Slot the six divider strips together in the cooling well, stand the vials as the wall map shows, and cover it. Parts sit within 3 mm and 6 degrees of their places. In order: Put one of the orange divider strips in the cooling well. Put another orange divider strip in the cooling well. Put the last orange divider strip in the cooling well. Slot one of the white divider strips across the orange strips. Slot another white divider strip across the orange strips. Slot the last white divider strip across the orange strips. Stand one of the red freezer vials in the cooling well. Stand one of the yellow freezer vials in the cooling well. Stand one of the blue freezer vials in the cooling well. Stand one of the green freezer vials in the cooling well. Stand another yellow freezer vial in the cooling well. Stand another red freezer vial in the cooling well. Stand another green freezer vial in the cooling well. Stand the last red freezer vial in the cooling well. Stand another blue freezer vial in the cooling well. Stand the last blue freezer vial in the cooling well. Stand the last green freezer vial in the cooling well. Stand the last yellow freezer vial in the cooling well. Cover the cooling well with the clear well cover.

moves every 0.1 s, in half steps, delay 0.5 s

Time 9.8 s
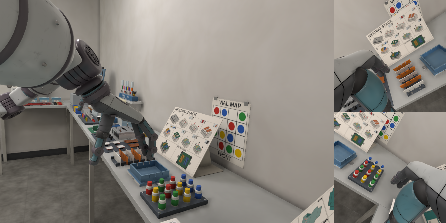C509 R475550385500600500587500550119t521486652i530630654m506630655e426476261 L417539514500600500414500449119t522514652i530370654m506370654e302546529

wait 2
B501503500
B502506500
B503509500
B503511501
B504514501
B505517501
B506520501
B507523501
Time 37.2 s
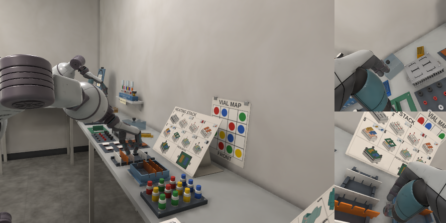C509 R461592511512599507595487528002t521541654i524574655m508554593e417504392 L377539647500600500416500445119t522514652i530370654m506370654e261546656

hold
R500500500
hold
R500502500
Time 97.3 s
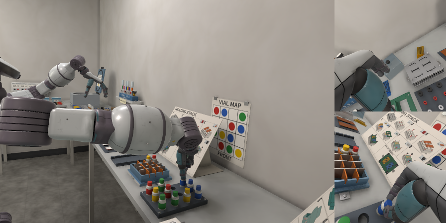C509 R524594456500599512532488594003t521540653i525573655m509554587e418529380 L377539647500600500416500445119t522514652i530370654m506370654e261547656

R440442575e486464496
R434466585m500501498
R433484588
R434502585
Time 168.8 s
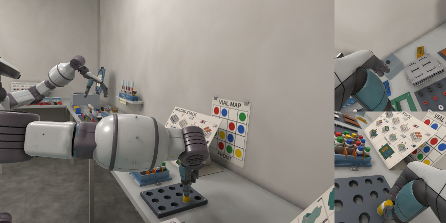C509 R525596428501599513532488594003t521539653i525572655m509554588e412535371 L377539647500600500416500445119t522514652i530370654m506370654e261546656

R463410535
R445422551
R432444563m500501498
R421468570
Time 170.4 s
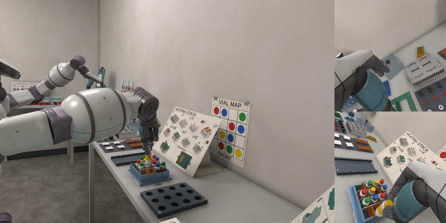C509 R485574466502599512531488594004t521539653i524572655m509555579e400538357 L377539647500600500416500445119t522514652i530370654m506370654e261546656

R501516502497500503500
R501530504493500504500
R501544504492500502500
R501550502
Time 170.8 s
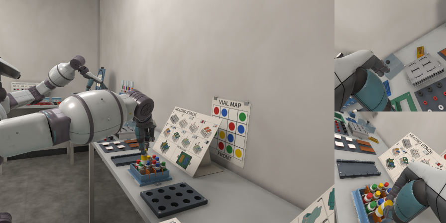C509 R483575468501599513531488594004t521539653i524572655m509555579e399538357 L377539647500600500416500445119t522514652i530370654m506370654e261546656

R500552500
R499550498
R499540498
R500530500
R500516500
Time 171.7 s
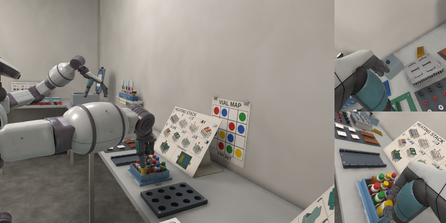C509 R483590469499600509531492595004t521539653i524572655m509555579e400539357 L377539647500600500416500445119t522514652i530370654m506370654e261546656

Rt500499500
Rt500499500i500501500
Rt500497500i499503500
Rt500494500i499508500m500500502
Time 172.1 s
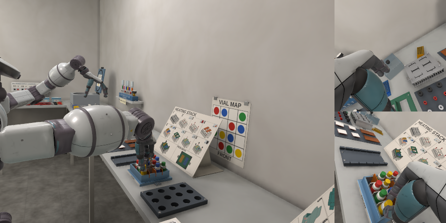C509 R483592469500600509531492595004t521539653i524572655m509555579e400540357 L377539647500600500416500445119t522514652i530370654m506370654e261546656

Rt500496500m500500505
Rt500499500m500497507
R502498499t501502500m500499508 Lt500499500i500501500m500502500
R500486500m500501505 L506504505t500495501i500505501m500505500
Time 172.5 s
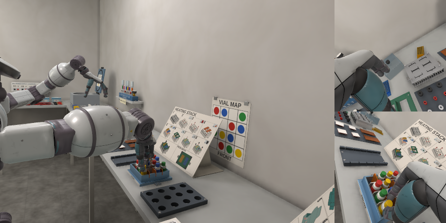C509 R483592469500600509531492595008t521536653i524574655m509555579e400540357 L377539647500600500416500445119t522514652i530370654m506370654e261546656

R501474496m500501505 L514506510500502500500t500492501i500508501m500508500
R506464477500502500500t500501500 L524512518500504500500t500490501i500509501m500510500
R514460452500504500500m500500503 L533516525500506500500t500490500i500510500m500511500
R521456425502506499500m500500502 L543522531500508500500t500490500i500510500m500511500
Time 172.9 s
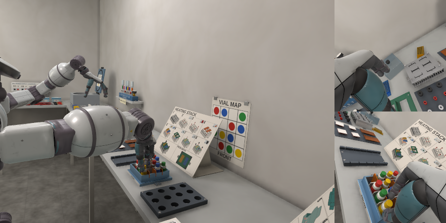C509 R483592469500600509531492595014t521533653i523582655m509553586e400540357 L377539647500600500416500445119t522513652i530371654m506370654e261546656

R523458407502508499500 L551526535500510500500t499489500i500510500m500511500
R525460398502508499500 L554528538500510500500t500489500i500510500m500511500
R527458397500508500500 L554528540502510499500t500489500i500511500m500511500e531508499
R527458397500508500500 L553528542502510499500t500489500i500510500m500511500e531506499
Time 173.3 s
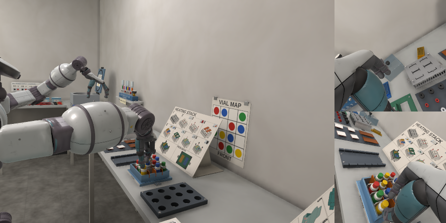C509 R484586464500600509533492594013t522535653i523582655m509554591e399541356 L381541650500600500415500447100t522502653i530382655m506382654e264548656

R527460397500508500500 L552526540501510497500t500490500i500510500m500511500e535510498
R526462396500508500500 L552528540499510498500t500490500i500510500m500511500e537510497
R527460397500508500500 L552528540501508497500t500491500i500505500m500505500
R524464402500508500500 L552528540502508499500t500498500i500506500m500504500
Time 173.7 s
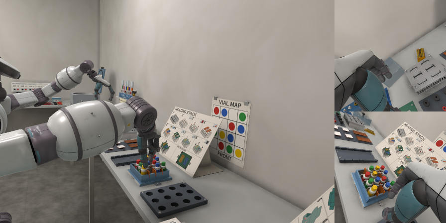C509 R489577445501599511538490592012t522535653i523582655m509554592e393550351 L392547657499600500411499454073t522489653i530396655m506396654e271550656

R523468411500506500500 L552528538502510499500t500498500
R521472425500506500500 L552528538500510500500t500499500
R516478443 L552530540499510498500t501487498i500508498m500505499
R511486461 L552530540501508497500t500498500i500500499m500501500
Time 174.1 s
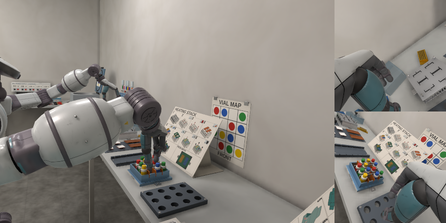C509 R495569424502599512543489590012t522535653i523582655m509554592e390554349 L402552666500600499408499460048t521477653i530407655m506408654e278552655

R506492477497502499500 L552530540502508499500i500498500e547502490
R503496491 L552530538502510499500e545500488
R501498497 L552528538501510497500m500499500e548500487
R500498500500500500500 L552530538501510497500e550502485
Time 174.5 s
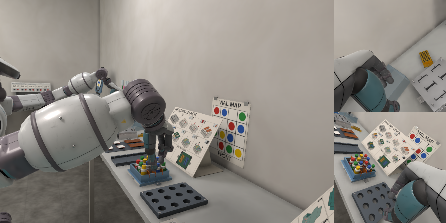C509 R499564408502599513547488588012t522535653i523582655m509554592e390555349 L413558674499600499406499467040t522473653i530413655m506411654e288554654

L552532538502510499500
L552534538502508499500
L551534536502508499500
L546532534502508499500
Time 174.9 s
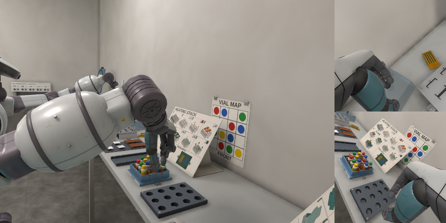C509 R500563405503599512547488587012t522535653i523582655m509554592e390555349 L423564682500600499404499473041t521473653i530411654m506411654e298554651

L541530531502508499500
R500500500 L533528525502506499500
L525524519502506499500
L516518510
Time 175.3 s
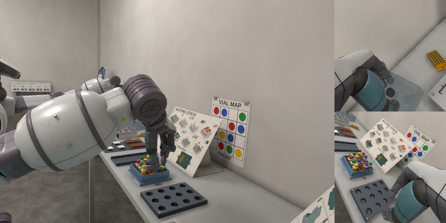C509 R500562405503599512547488587012t522535653i523582655m509554592e390555349 L434571690500600499402499479042t521473653i530411654m506411654e310554647

L508510506
L503506501
hold
L498500501
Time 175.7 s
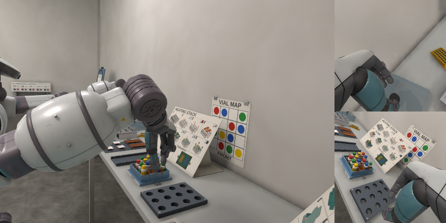C509 R500562405503599512547488587012t522535653i523582655m509554592e390555349 L441577695499600499401499485042t521473653i530411654m506411654e321553642

hold
L498502501
L490512503
L483522505
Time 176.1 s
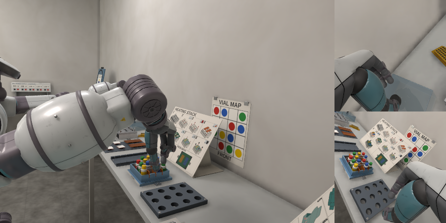C509 R500562405503599512547488587012t522535653i523582655m509554592e390555349 L442578696500600500401500485042t521473653i530411654m506411654e322553641

L485528505
L494526502
L500524500
L502522499
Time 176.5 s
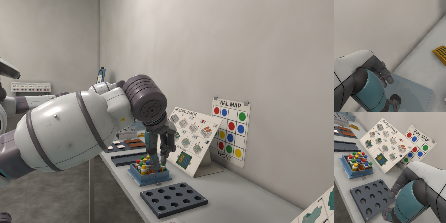C509 R500562405503599512547488587012t522535653i523582655m509554592e390555349 L442579696500600500401500485042t521473653i530411654m506411654e322553641

L500520500
L500512500
hold
L500500500
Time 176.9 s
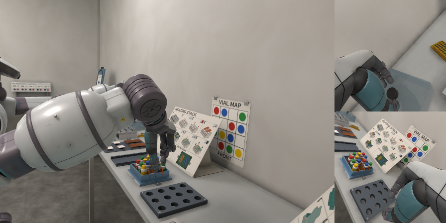C509 R500562405503599512547488587012t522535653i523582655m509554592e390555349 L439584697500600500401500485042t521473653i530411654m506411654e318558643

Lt500496500i500503500m500503500
Lt500495500i500505500m500505500
Lt500495500
Lt500496500i500505500m500505500
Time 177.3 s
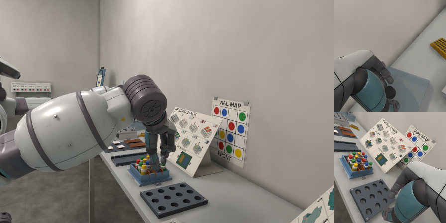C509 R500562405503599512547488587012t522535653i523582655m509554592e390555349 L439587697500600500401500485042t521473653i530411654m506411654e318559643

Lt500496500i500505500m500505500
Lt500496500i500505500m500505500
Lt500496500i500505500m500505500
Lt500496500i500505500m499500500
Lt500501500i500502500m500499500
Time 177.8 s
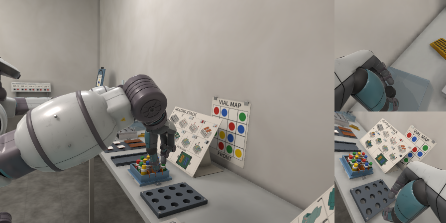C509 R500562405503599512547488587012t522535653i523582655m509554592e390555349 L439587697500600500401500485031t522468653i530416655m506416654e318559643

Lt500492498i500504499m500503499
Lt501485496i500509497m500506498
Lt501489497i500506498m500504499
L500494500t501488497i500507498m500504499
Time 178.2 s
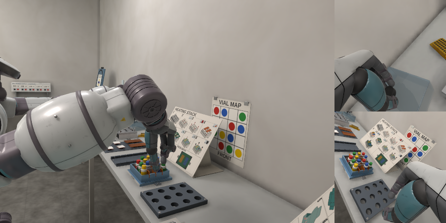C509 R500562405503599512547488587012t522535653i523582655m509554592e390555349 L439587697500600500401500485023t522464654i530422655m506421655e318559643

L500480500t501486496i500508497e498484501
L500458500499500498500t501485496i500509497m501505498
L500436500t501483495i499510496m501506497
L498420492t502481494i499511496m501507497
L494410481500502500500t502479493i499513496m500508497
L483424459
